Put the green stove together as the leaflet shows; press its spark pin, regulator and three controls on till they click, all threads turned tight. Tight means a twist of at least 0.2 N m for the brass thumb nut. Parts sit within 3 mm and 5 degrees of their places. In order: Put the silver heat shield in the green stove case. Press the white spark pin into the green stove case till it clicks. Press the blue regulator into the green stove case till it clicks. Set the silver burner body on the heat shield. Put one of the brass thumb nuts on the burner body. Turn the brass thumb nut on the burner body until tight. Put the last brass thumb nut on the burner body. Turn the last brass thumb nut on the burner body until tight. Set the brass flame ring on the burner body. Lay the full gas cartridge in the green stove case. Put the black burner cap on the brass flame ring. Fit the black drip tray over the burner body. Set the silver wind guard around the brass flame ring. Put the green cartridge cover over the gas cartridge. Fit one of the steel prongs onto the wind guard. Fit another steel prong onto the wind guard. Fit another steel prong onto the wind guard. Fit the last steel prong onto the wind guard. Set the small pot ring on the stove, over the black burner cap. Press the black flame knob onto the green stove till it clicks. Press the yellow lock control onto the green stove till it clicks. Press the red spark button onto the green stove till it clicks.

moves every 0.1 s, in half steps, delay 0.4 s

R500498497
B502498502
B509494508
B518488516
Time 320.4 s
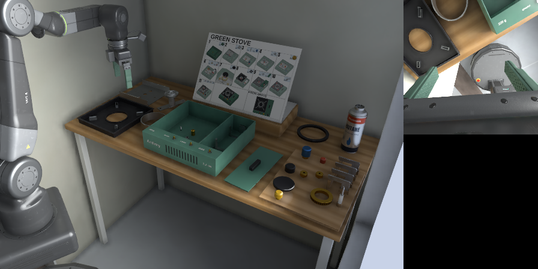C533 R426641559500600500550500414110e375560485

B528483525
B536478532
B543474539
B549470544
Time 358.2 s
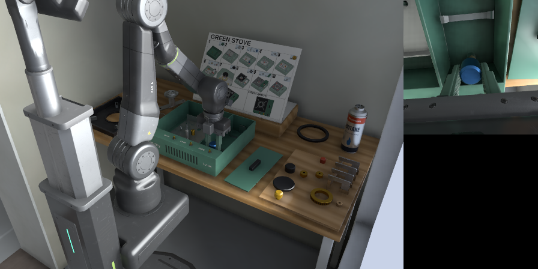C533 R508690520500600499584499445032e460557492

R503500501
hold
hold
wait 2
R497500499
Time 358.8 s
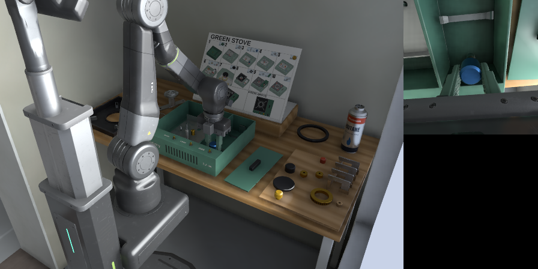C533 R508690520500600500583499445032e460557492

R496502498
R498504497
R499506498
R499508498
R500508500
R500508500
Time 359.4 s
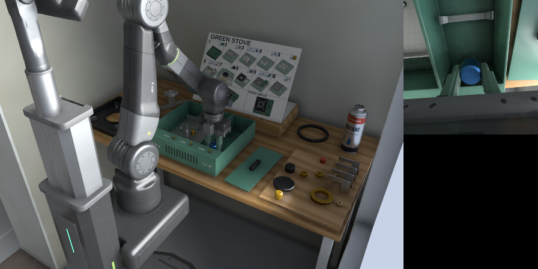C533 R508690519500600500583499445032e460557492

R499508498
R499510498
R500508500
R500506500
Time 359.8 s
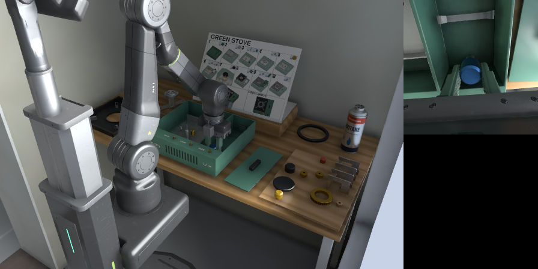C533 R508692519500600500583499445032e462557494

R499500498
hold
hold
hold
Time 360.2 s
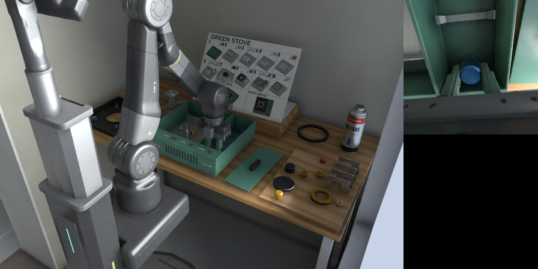C533 R508693519500600500583500445032e463558495

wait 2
R499504498
R499508498
R499512498
R499516498
R499520498
R499524498
hold
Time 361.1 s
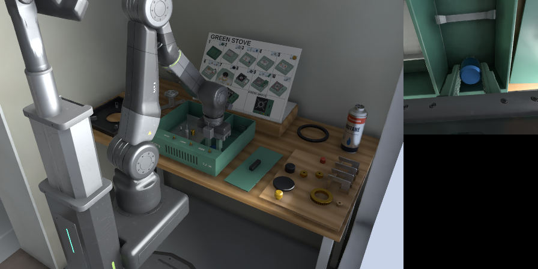C533 R508693519501600500584499445032e463558495

R499522498
hold
hold
R499516498
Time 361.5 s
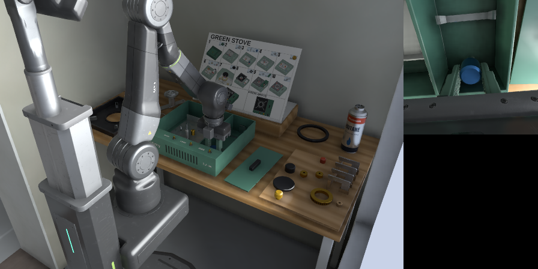C533 R508694519501600500584500445032e463558495

R499512498
R499506498
R499502498500500500512
R499500498
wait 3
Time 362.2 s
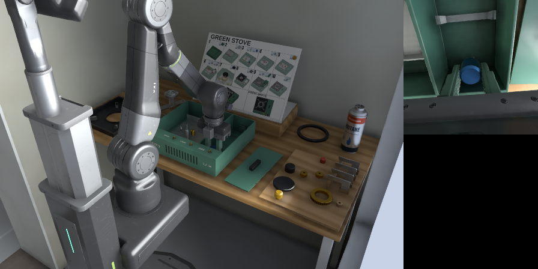C533 R508694519501600500584500445032e463558495

hold
R500480500
R498456501
R491426515500496500500
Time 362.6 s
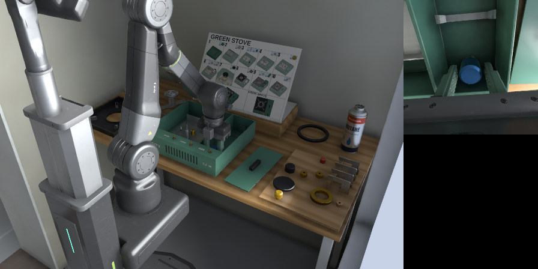C533 R508694519500600500584500445044e463558495

R483412537500490500540
R470436573500478500540
R458476607498468501540
R451498625499462503540
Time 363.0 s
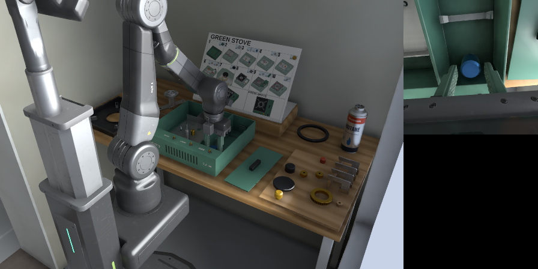C533 R507685520500600500584500446044e456556488

R449502626501462502536
R448502625501462502500
R448504625501462502500
R448504625503462501500
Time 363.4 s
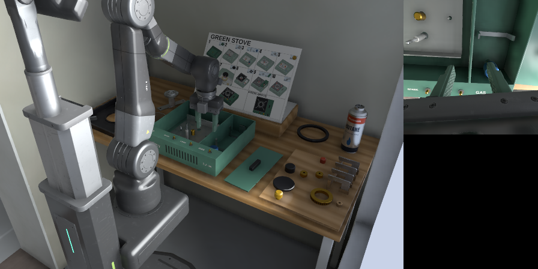C533 R499677540500600499593499464074e453556490

R450504624503462501500
R450502624501462502500
R449502626501462502500
R448502625501462502500
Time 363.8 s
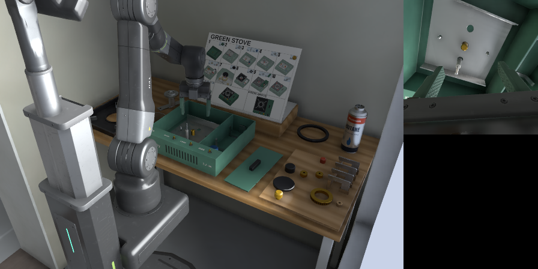C533 R488677566500600500600500491088e453559505

R449502622503462501500
R449502622503462501500
R450502624502462499500
R452502620500464500500
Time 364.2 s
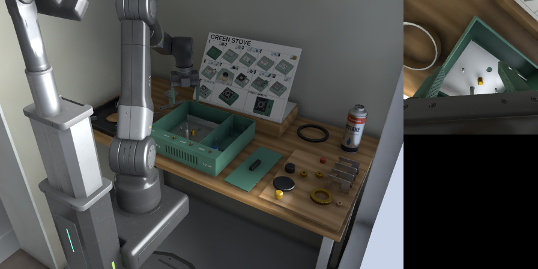C533 R478677593500600499598500519088e452565522

R454502611501466502500
R466500585503472501500
R477498554503482501500
R491498522
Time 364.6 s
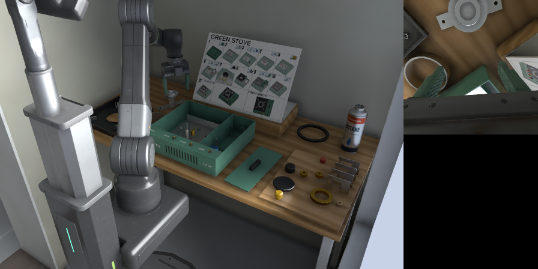C533 R467677619500600499589500545088e448576540

R497498507
hold
hold
hold
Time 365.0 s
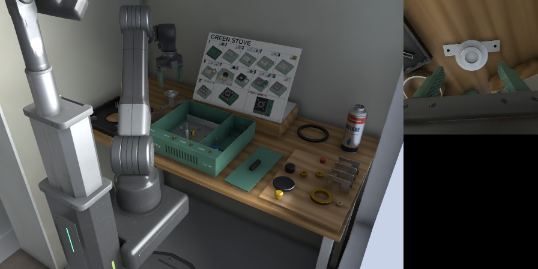C533 R462678633500600500582500558088e445583549

hold
R502498496500498500500
hold
R502498496500500500500
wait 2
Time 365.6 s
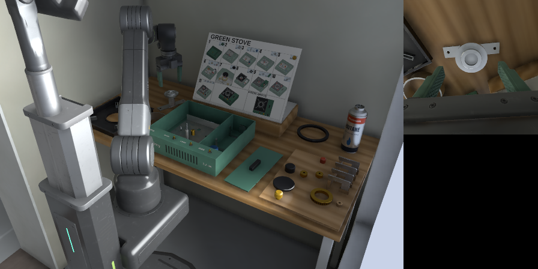C533 R462678633500600500582500558088e445583549

hold
R501518497
R501538497
R501554497
R501554497
R501550497
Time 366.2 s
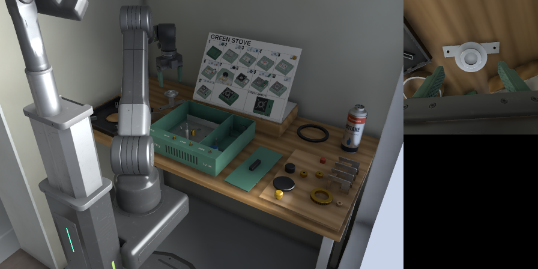C533 R462678633500600500582500558088e445584549

R501542497
R501522497
R501506497
hold
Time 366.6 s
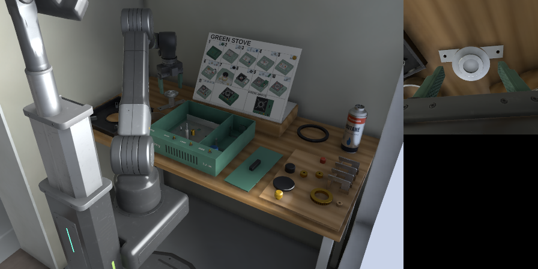C533 R462689633500600500582500558088e445587553

R501498497500500500460
R501498497500500500460
R501498497502500499460
hold
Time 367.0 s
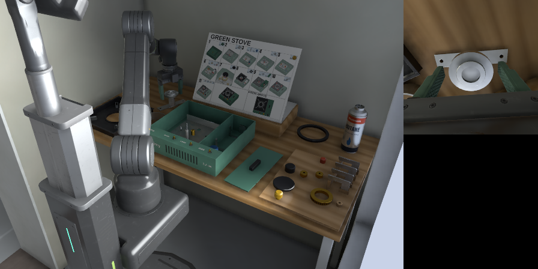C533 R462694632500600500582500558088e445588554

R501498497500500500500
hold
R501498497500500500460
R499498498500500500490
R499498498500500500490
R501498497500500500490
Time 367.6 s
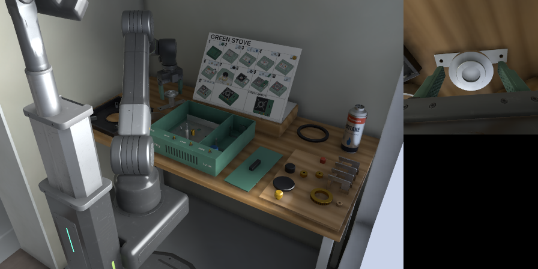C533 R462694632500600500582500558068e445588554

R501498497
hold
hold
hold
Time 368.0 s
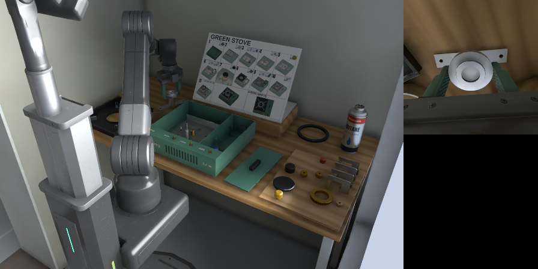C533 R462694632500600500582500558067e445588554

hold
R501478497
R500452496
R500414486500504500500
R501390468500510500500
R501396433500520500500
R499422401500530500500
R504452379500540500500
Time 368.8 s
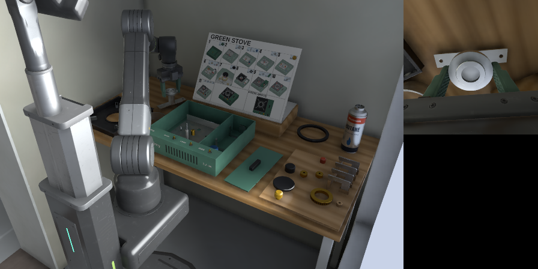C533 R462688632500600500582500558067e445584550

R515472370500548500500
R533482368498556501500
R548482373498562501500
R562482381498568501500
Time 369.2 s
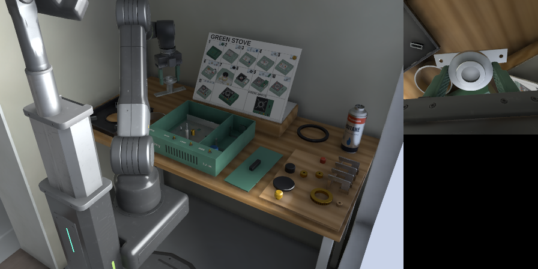C533 R462668617500600500590500543067e445570530

R572484386500570500500
R577502390499570498500
R574526399497566499500
R558566423497552499500
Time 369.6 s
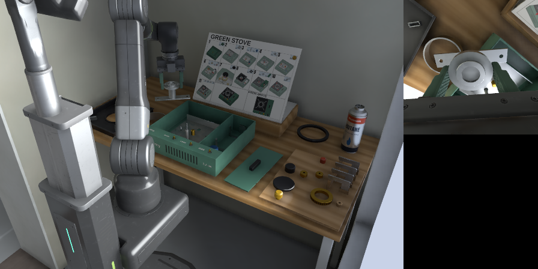C533 R469664590500600500600500502067e448560509

R537594451499534498500
R518588477499516498500
R506560491500506500500
R501528497
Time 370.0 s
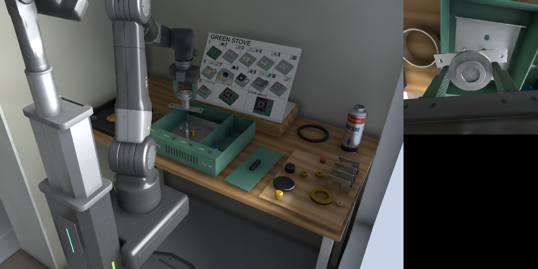C533 R485667568499600500589501454067e452557500

R499508498
hold
hold
hold
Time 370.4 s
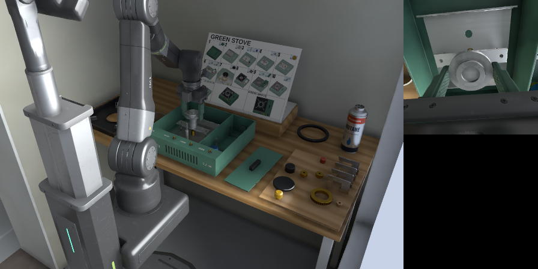C533 R488684563500600499583500444067e455560507

hold
R498498501
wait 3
R501502497
R501506497
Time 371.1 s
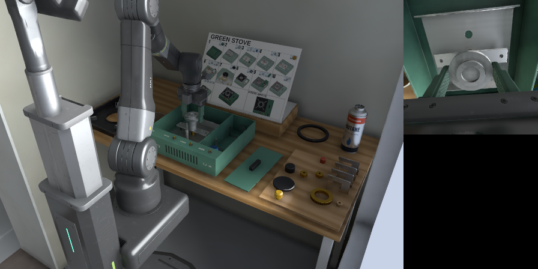C533 R488684564500600500583500445067e455560508

R499508498
R499508498
R500508500
R500508500
R499508498
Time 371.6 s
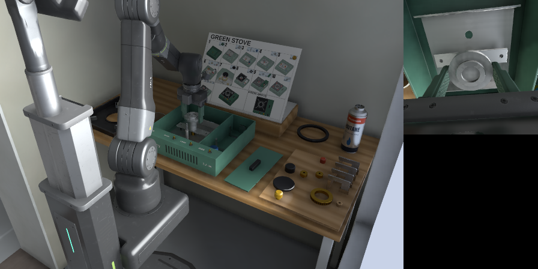C533 R488685563500600500583500445067e455560508

R501508497
R501508497
R500508500
R499508498
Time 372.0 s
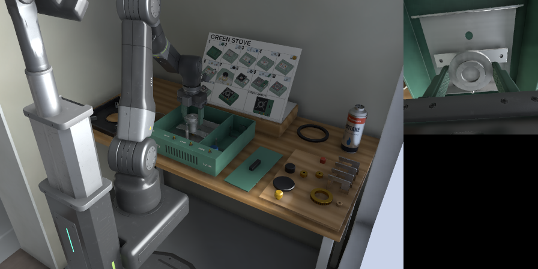C533 R488687564500600500583500445067e455561510

R499508498
R499506498
hold
hold
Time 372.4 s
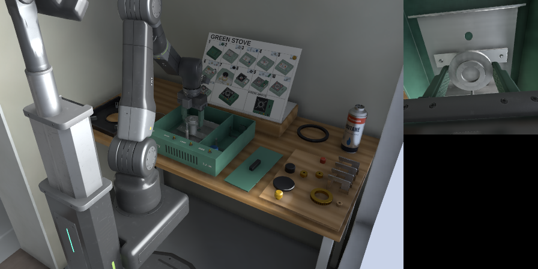C533 R488689564500600500583500445067e456561512

R499498498
hold
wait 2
R502500499500500500513
hold
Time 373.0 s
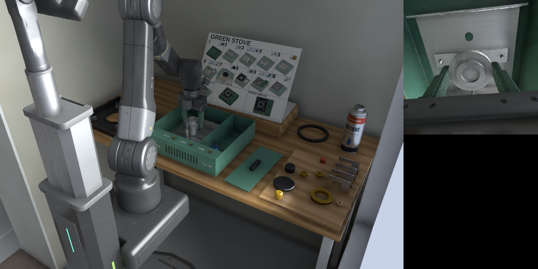C533 R488690564500600500583500445067e456561512

hold
R499500498
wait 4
R499482498
R504460495
R521434484502506499500
R545420470502514499462
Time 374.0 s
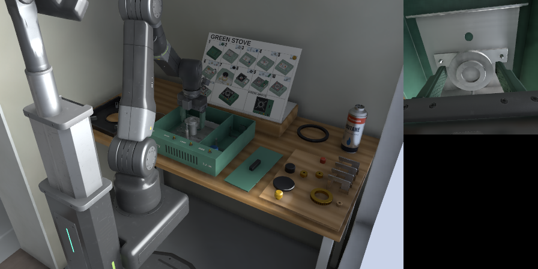C533 R488690564500600500583500445080e456562512

R572434450500524500500
R592464435498530501500
R602492429500532500500
R603508428499534498500
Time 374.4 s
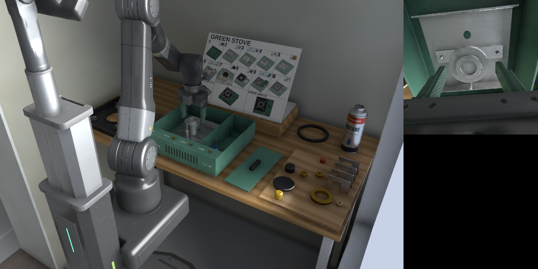C533 R491680562500600500582500442080e455558502

R605516427499536498500
R605518427499534498500
R605520427499534498500
R603520428499534498500
